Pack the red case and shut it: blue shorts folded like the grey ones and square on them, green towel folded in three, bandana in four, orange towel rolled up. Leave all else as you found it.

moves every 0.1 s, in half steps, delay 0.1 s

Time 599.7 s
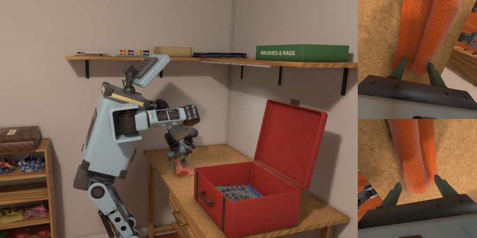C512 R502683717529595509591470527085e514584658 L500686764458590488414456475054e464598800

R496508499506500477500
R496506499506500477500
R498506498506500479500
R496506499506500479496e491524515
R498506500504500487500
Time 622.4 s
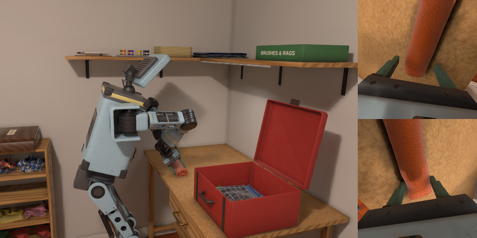C512 R501687716552584516580445523063e511591663 L492683759550585515418552476091e446599816

L496508499504500487500
L500508500503500492496
L504506501
L502510500500500498496
L500510500501500496500
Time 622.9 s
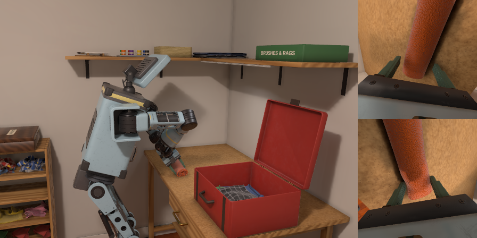C512 R502687716552584516580445523063e511591663 L492685759557581517423559478080e444605816

L500508500501500496496
hold
L502504500500500500496
hold
L502502500500500498496
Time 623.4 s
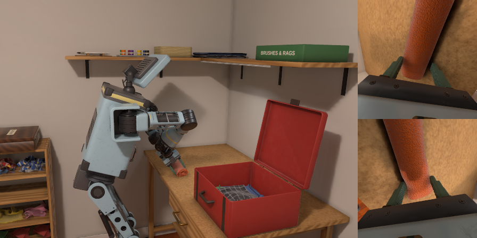C512 R501687716552584516580445523063e511592663 L491686759558580517423560478072e444606815

hold
hold
R502500500500500498496 L504502501500500500496
R504500501501500496500 L506502501500500498500
R506502501501500496496 L506502501501500496496
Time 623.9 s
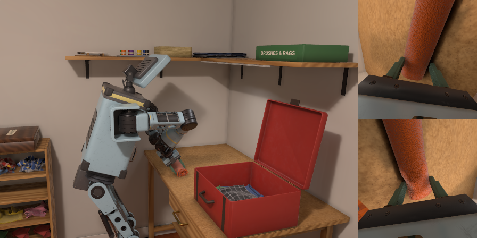C512 R502687717554583516580444523059e511592663 L492687759559579517424561478064e444607815

R506502501 L506502503500500498500
R506502501497500506497 L508502503497500508496
R508502501496500513500 L510502502495500515500
R510502502495500517497 L510502502495500519496
R510502502495500517500 L508504503494500521500
